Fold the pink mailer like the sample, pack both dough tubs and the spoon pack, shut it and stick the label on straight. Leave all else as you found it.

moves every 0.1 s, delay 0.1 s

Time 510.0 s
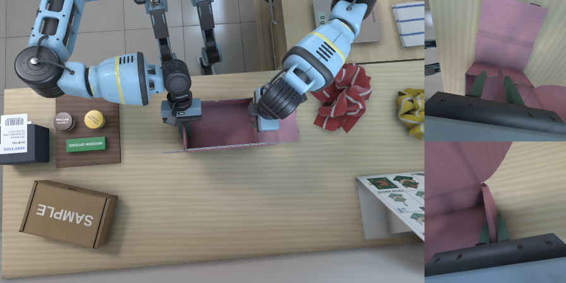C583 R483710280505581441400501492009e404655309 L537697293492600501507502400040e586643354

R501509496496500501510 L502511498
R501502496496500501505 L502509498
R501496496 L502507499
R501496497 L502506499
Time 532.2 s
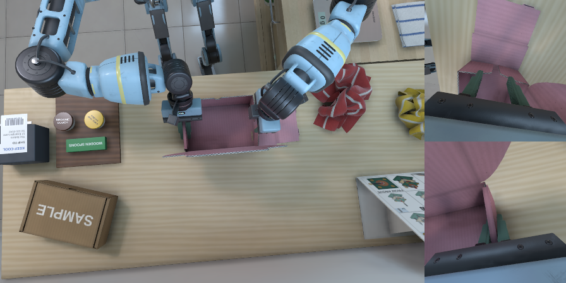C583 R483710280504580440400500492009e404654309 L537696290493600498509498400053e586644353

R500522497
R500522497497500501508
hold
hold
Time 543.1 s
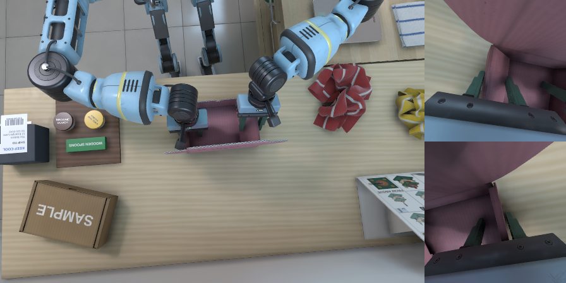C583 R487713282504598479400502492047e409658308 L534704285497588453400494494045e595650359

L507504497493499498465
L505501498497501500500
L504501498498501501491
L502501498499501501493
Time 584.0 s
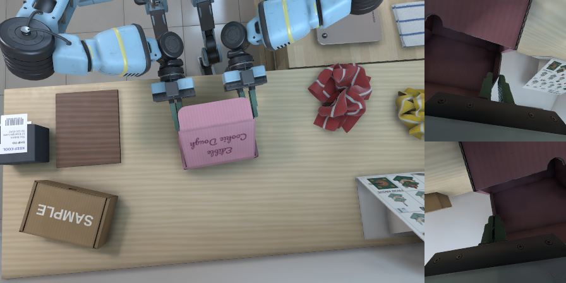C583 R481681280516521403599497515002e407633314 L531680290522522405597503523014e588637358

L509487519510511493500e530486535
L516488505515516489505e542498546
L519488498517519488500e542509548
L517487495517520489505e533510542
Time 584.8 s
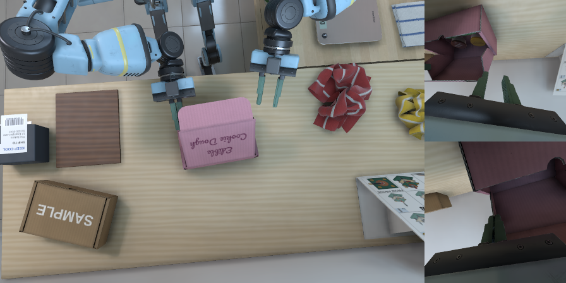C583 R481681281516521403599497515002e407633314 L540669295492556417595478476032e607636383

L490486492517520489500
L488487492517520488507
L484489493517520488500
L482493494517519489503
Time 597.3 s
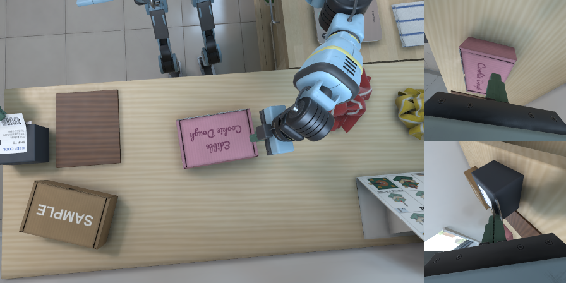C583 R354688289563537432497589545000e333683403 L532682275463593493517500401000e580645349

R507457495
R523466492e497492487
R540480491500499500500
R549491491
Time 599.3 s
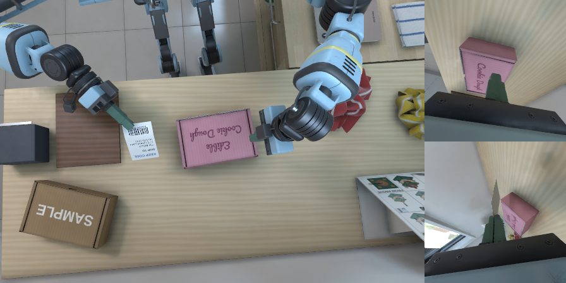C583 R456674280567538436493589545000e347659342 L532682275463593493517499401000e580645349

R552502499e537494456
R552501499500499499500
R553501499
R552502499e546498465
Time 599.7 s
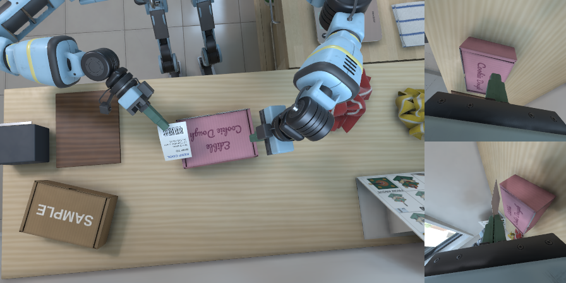C583 R479675281568537437493589545000e364657324 L532682275463593493517499401000e580645349

R553501499500499500500e549496469
R553501499e550499473
R549502500500499500500e549502478
R530501500e531501488
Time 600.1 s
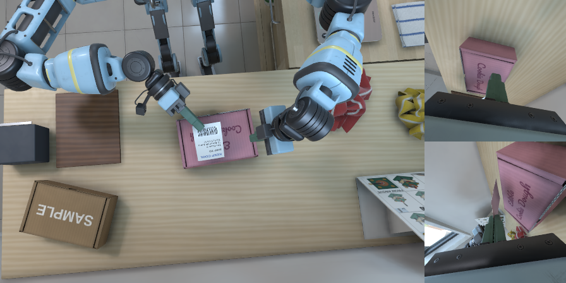C583 R499676281568537438493589545000e381656315 L532682275463593493517499401000e580645349

R510500500e510500497
Re500499500 Le501498501
hold
hold
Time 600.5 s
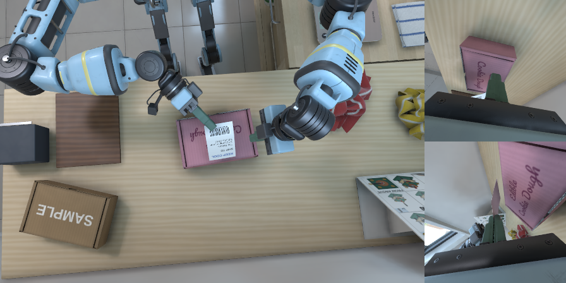C583 R504677281569538438492589545000e389657312 L532682275463593494517500401000e580646349

hold
hold
hold
R499500500
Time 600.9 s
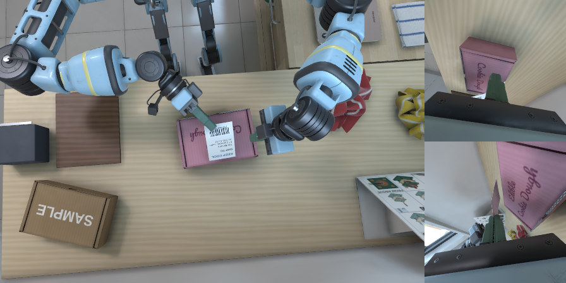C583 R504676281569537438493589545000e389657312 L532681275463593493517499401000e580645349

hold
hold
hold
R500508502
R500516503
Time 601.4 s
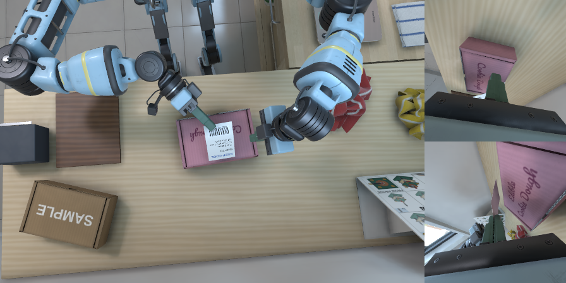C583 R504676281569537438493589545000e388657312 L532682275463593493517500401000e580645349

R499519506
R498517508 L497501500500500499500
R498517509 L482505502499500494500
R499517508e500509500 L466510504499500489500
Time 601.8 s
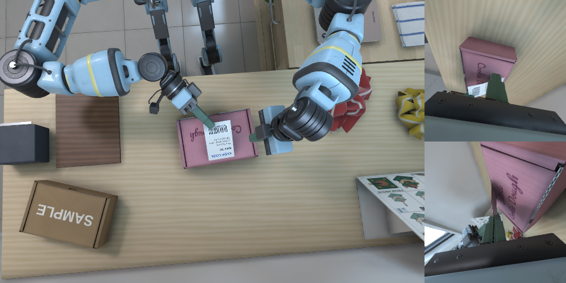C583 R503684284569537438492589545000e388662312 L531682275465593493517499401000e580645349

R499516506e500508500 L460513504500500488500
R499515505e500510500 L463514503500500490500
R500514504e500511500 L468516502
R500511503e500507500 L472518501
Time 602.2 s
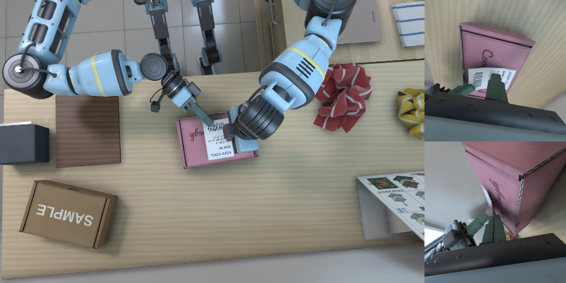C583 R503691286569537438492589545000e388666312 L515688276480598493516497401000e569642344

L483520500
L494520500
R500500500 L500512500
hold
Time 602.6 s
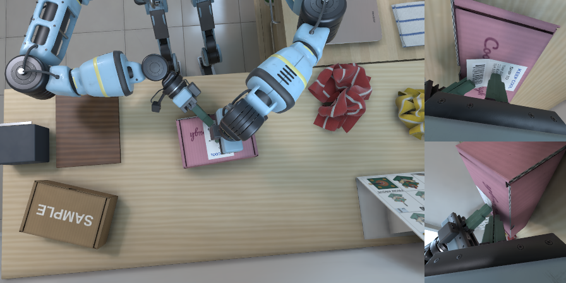C583 R503693287569538438492589545000e388668312 L508694276480598492516496401000e565645341

hold
R500497500500500500513
R500495502
R495493514
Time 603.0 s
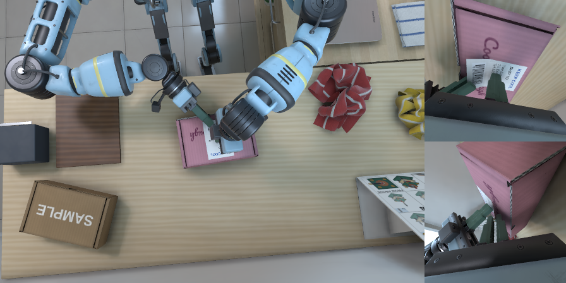C583 R503693287568538437492589545013e388668312 L508694276479598493516496401000e565645341

R488490525501500500506 L500507501500500499500
R476485514509500501500 L500500501
R467480499517500503506 L500494502501501500533
R462476492520500503500e462462521 L500492502
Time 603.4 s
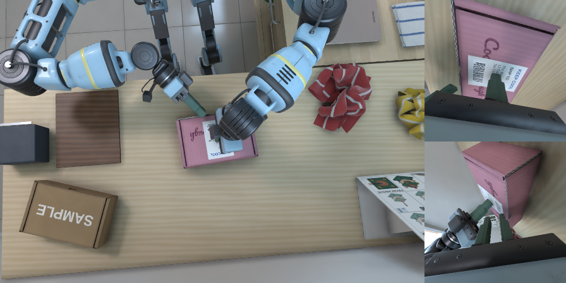C583 R495687293568544441491585553025e383665313 L509694276480598493516496401000e565645341

R460475491521500503505e464467524 L500494501500500500540e501500501
R459474490520500503500e469484522 L500498501500500500540e500498501
R460474490520500503500e475492519 L500498500500500500538
R471482494515500502500e485496512 L500499500
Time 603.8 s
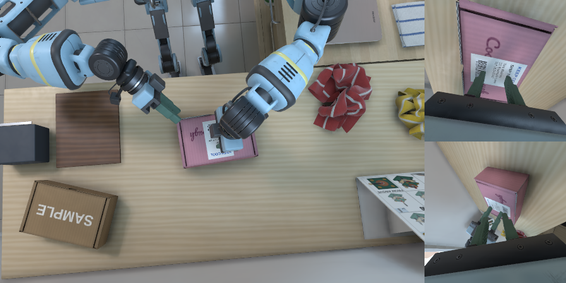C583 R478676288565562456488565575030e368653323 L508692277480598493516496401049e565644342

R488492499 L500500500
L501505500
R501500500501500500500 L501507500
L500509500
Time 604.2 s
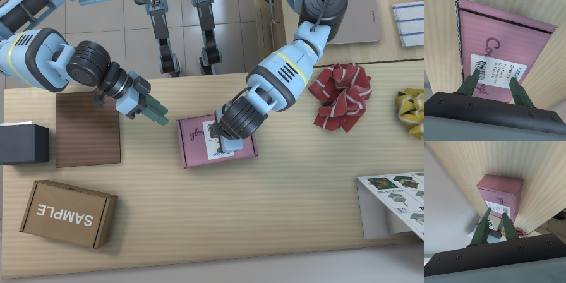C583 R473672287564567463487558581030e363652326 L509693276480598493516496401066e565644342

L499509500
L500507500
hold
hold
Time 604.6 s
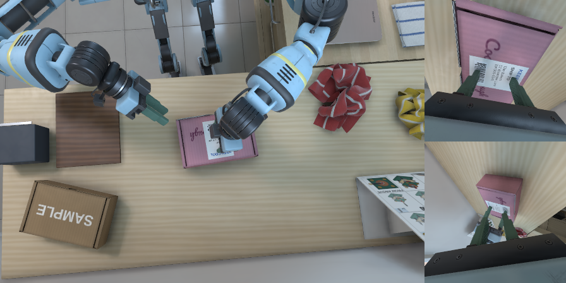C583 R473672287564567463487557581030e364652326 L509695277480598493516496401066e566645342

hold
hold
R501501499
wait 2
L506485502
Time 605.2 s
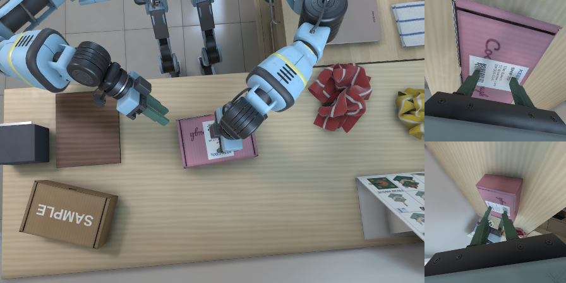C583 R473673287564567463487557581030e364652325 L509695277480598492516496401066e566645342

L514465504500500500506
L528458507500500501500
L541467511501500502506
L548472513502500503500
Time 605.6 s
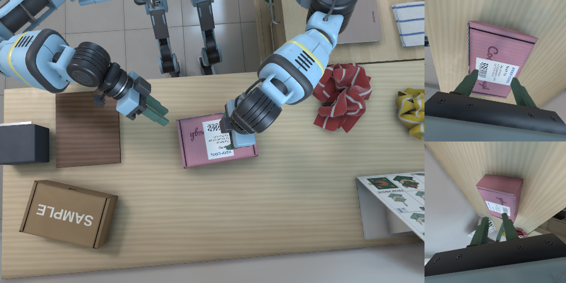C583 R473673287565567463487557581030e364652325 L517682279479598493516496401075e570641345

L549474513502500503504
L548474513501500502500e528491521
L545475512501500502500e523491519
R500500500 L528485508
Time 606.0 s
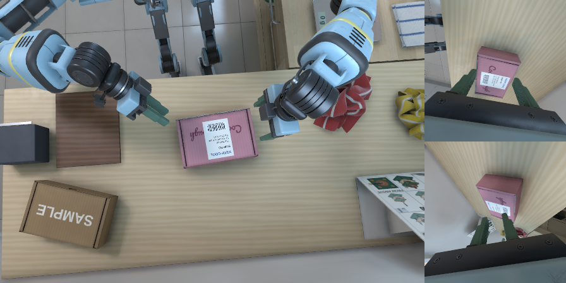C583 R473673287564567463487557581030e364652326 L538670286475597494516498401080e583637354

hold
L500500500
hold
hold
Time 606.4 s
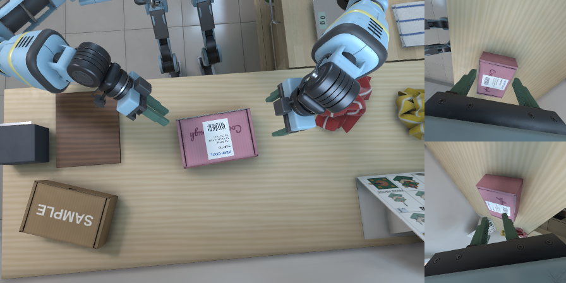C583 R473673287564567463487557581030e364652325 L542668287474596495516499401080e587636357

hold
hold
hold
hold
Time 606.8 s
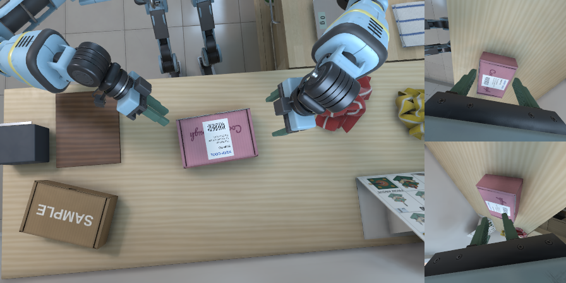C583 R473673287564567463487557581030e364652325 L542668287474597495516499401080e587636357

hold
hold
hold
hold
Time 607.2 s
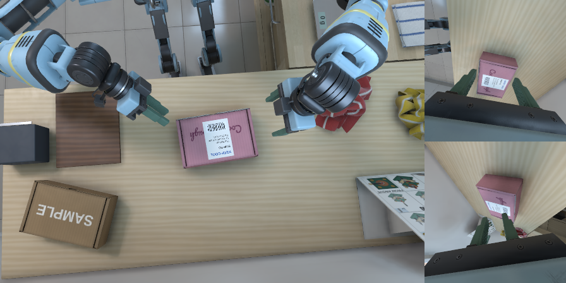C583 R473673287564567463487557581030e364652325 L542668287474597495516499401080e587636357

done
